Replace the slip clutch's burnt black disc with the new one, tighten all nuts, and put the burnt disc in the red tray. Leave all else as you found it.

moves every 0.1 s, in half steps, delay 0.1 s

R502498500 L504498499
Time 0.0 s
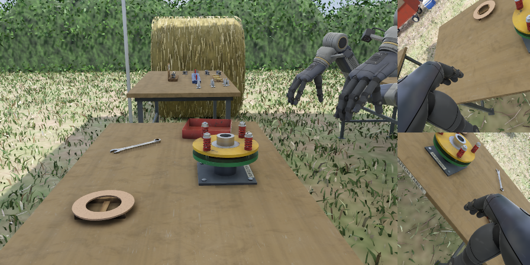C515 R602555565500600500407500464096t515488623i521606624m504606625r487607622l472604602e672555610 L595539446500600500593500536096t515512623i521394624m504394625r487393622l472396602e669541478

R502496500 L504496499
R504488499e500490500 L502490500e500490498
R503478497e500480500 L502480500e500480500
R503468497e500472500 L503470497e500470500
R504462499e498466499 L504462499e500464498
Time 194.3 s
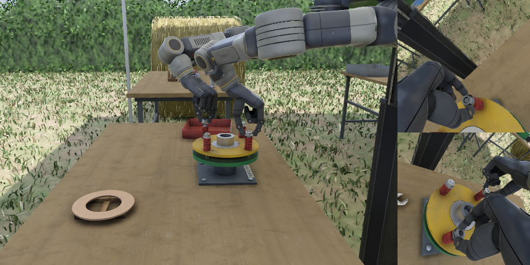C515 R506558514500600499587500451004t515533624i516560626m507545563r490543557l478542552e538500573 L536562486500600500401500512008t515469624i516435625m506457574r490460566l478461559e543495427

R526480531500554500500e531500593 L504500499500418500500t500501500i500504500e528514436
R533492543500572500500e549510618 L504500499500398500500t500499500i499500500e542516418
R536498545500576500500t502516495i502484494m500500499r500500499l501500499e563510614 L502498501500394500500t502491497i501506498m500500499r500500499l501500499e551510412
R536500545500576500500e571506606 L502498500502392501500m500500497r500500498l501500498e559504414
R533500543498576500500e579500598 L504500499502392500500r500500497
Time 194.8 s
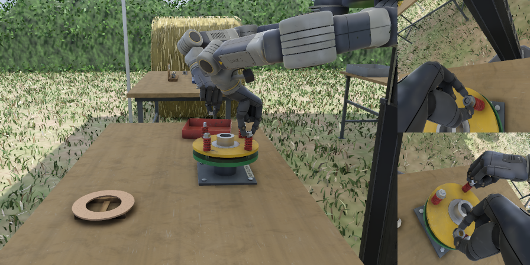C515 R513555524500600500547501412004t515533624i516560626m507545563r490543556l478542551e549499597 L536561486500600499424499435006t514468624i516438625m506457573r490460565l479461559e551498410

R533498541498576500500e580492583 L506500499500394500500t503490498i500505499m500500497r500500497l500500498
R535498541500574500500e582484573 L506500499500396500500t504489497i500506498m500500497l500500498
R533502535500562498500e569482553 L506500501500412500500t505488497i500507498m500500497r500499498l500499498
R527506524498546499500e549482533 L504500501500436502500t505487497i501508498m500500497r500499498l500499498e516436488
R521510518500538500500 L502500501500448502500t505486496i501509498m500500497r500499498l500499498
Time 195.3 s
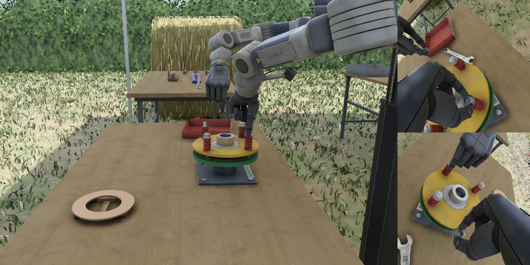C515 R522555534500600500483500401004t516533624i516560626m507545563r490543556l478542551e570496619 L537561486500600499506499400004t514467624i516439624m506456568r490459561l479460555e566491393

R521510518500534500500 L502500501500452500500
R524512515500532500500 L504500501500454500500t504484495i501510497m500499498r500499498l500499498e494448516
R530520511500530500500 L505502503500454500500t504482494i502513496m500499498r500499498e498490500
R535528508500528500500 L505502503500452500500e506552484
R536532506500528500500 L504500501500452500500t506482494i502513495m500500498r500499498l500500498e511586479
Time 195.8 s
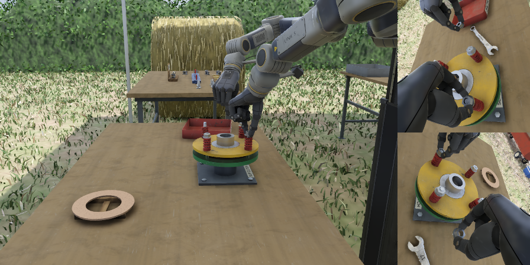C515 R528560538500600500453500412004t516533624i516560626m507545563r490543556l478542551e580490624 L537561486500600500549500413004t512466624i516440625m506455565r490458558l478459553e567477394

R538532503500528500500 L502500501500450500500
R546540503500530500500 L502502501498442500500
R556552503500534500500 L502500501498430500500
R561560504500536500500 L502500501500420500500e462576546
R566570502502542501500 L501500504500408500500t507482494r500499499l501499500
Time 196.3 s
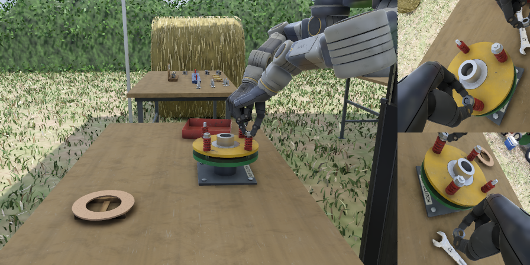C515 R541572539501600499430500429004t516533624i516560626m507545563r490543556l478542551e589498627 L537561486500600500588500453003t513466624i516440625m506456563r490457557l478459551e566499393

R573576503502546501500 L500500502498402500500e427556598
R562562499500538502500 L502500501498432500500e444520575
R545548499500528502500e562550475
R533540500502520500500e492502500
R518524500502510500500e440472515
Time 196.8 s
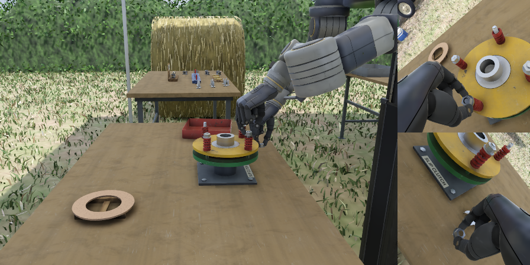C515 R557589539500600499410500457004t516533624i516560626m507545563r490543556l478542551e615527621 L537561486500600501600500507003t514466624i516439625m506456563r490456556l479458551e554510409

Re449474512
hold
hold
hold
R502500500500502500500
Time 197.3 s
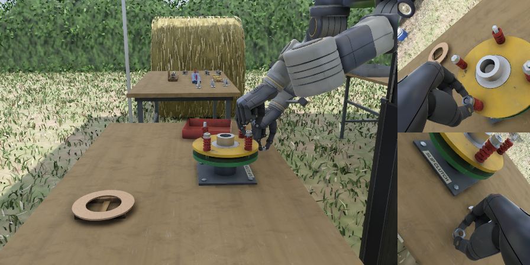C515 R558591539500600500409500460004t516533624i516560626m507545563r490543556l478542551e607523623 L537561486500600501600500507003t515466624i516439625m506456563r490456556l479458551e554510409

hold
hold
hold
R500500500e484492504
R498500500498500500500e479488505
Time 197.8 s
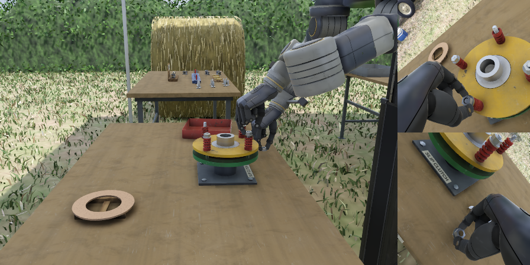C515 R558591539500600500408500460004t516533624i516560626m507545563r490543556l478542551e608524623 L537561486500600501600500507003t515466624i516439625m506456563r490456556l479458551e554510409

Re488492503
hold
hold
hold
hold
R490500484500502502500 L500496502
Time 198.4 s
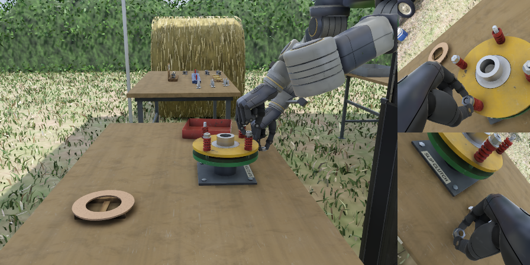C515 R558591539500600499408500460004t516533624i516560626m507545563r490543556l478542551e605522623 L537561486500600501600500507003t515466624i516439625m506456563r490456556l479458551e554510409

R477504466 L500490502
R475510463502502500500 L500474500
R480516468502504500500 L502458493498502500500
R489522482 L513470460498512500500t499490496m500499500
R498524492 L525490424500522500500t498492497i501507498e584470397
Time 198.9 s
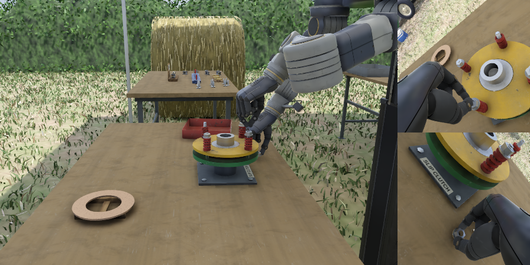C515 R552594531500600500407500463004t516533624i516560626m507545563r490543556l478542551e599532617 L537555485500600500600500505000t519457622i517446622m506456563r490456556l479458551e554508409

R503514495 L535506405500530500500t497506503i499494503m500501511r500503510l500503509
L537524409500534498500t498503503i499496503
L535560442500528500500t498501502i499499502
L531592482500520500500t499497500i500503500e568532475
L522584505500514500500t500497500i501505500e528538497
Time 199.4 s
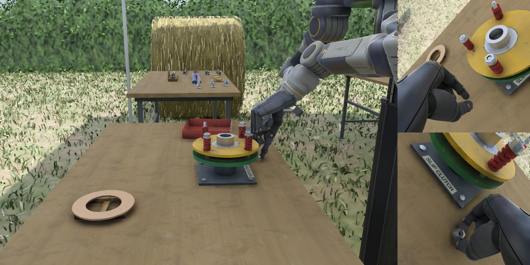C515 R552597530499600501407500463004t516533624i516560625m507545563r490543556l478542551e599534615 L546565464500600500598500479000t515459624i516443626m507456574r490459566l478461559e585502382

L510542508i501505500
Li501505500
Lt501492497i501507497r500500499l501500499
R502498500 Lt501488496i502511496m500500497r500500497l501500497
R502500500 L502500500t500494498i500505498
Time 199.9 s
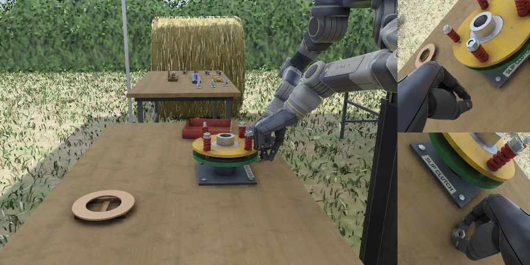C515 R552597530499600501407500463004t516533624i516560625m507545563r490543556l478542551e599534616 L547573465500600500597500475000t515458624i517447626m507456574r490459565l479461559e589508382

Lm500500497r500500497l500500497
Li500504498m500500497r500500497l500499498
R502500501 Lt501496498m500500497r500499498
Li501504499
hold
hold
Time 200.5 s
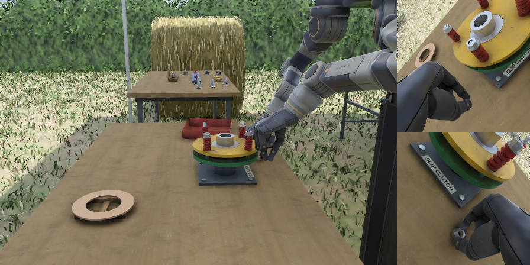C515 R552597530499600500407500463004t516533624i516560625m507545563r490543556l478542551e599534616 L547573465500600500597500475000t515457624i516446626m507456568r490459561l479460555e589508382

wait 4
R502502500
R504502499
R504502499500500498500
Lt500496499
hold
Li500503499
Lt500499499i500500499m500500501
L502498501t500508500i499493500m500500503r500500502l500500502
